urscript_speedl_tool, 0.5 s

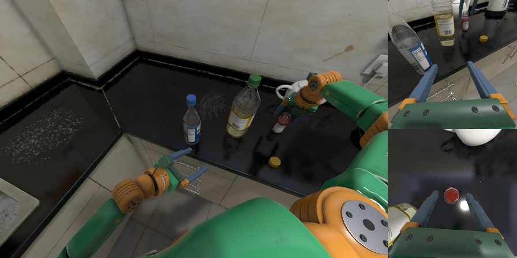R 374 462 412, 13 94 31, 87 4 -49, 67. L 8 457 221, 67 44 59, 66 1 -75, 72. Camera 1354, 0 80 60, 100 0 0

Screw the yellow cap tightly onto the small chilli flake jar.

speedl(in_tool([0.000, 0.000, 0.004, 0.01, 0.01, 0.00]), a=5) # right
rq_move(168) # right
speedl(in_tool([0.000, 0.000, 0.000, 0.00, 0.00, 0.00]), a=5) # left
rq_move(24) # left
